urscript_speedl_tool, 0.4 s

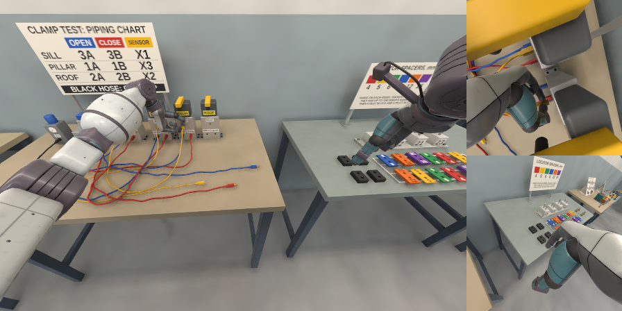R 363 275 340, -18 98 13, 83 7 56, 60, tips 22 3 153, 21 113 154, 9 54 92. L -256 432 743, 81 51 29, 52 -85 6, 0, tips 24 -43 134, 27 -71 136, 9 -56 79. Base. Head -4 40. Camera 532, 0 64 77, 100 0 0

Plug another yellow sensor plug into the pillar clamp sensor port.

speedl(in_tool([0.000, 0.000, 0.000, 0.00, 0.00, 0.00]), a=5) # right
rq_move(125) # right
set_thumb([0.000, 0.000, 0.000]) # right
set_index([0.000, 0.000, 0.000]) # right
set_middle([0.000, 0.000, 0.000]) # right
speedl(in_tool([0.000, -0.001, 0.009, 0.00, 0.00, 0.00]), a=5) # left
rq_move(255) # left
set_thumb([0.000, 0.014, 0.006]) # left
set_index([-0.003, -0.011, 0.008]) # left
set_middle([0.000, 0.000, 0.000]) # left
set_base([0.000, 0.000, 0.000])
set_head([0.00, 0.00])
